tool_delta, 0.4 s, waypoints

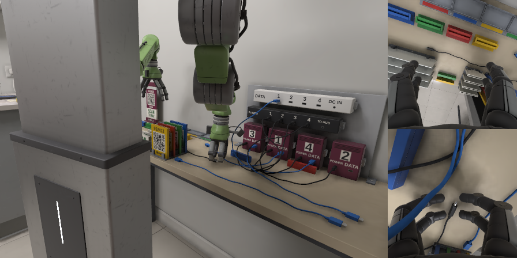R 104 358 865, -2 100 1, -29 0 -96, 24, tips 18 -20 130, 18 20 131, -18 19 131, -18 -20 131. L -207 160 1204, 0 100 2, 89 1 -46, 126, tips 18 74 147, 18 -74 147, -18 -74 147, -18 74 147. Base. Camera 367, 1 26 97, 100 -2 0

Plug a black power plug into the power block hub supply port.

R497507482501500548499t500500500i500500500m500500500r500499500 L500500500 B500500500
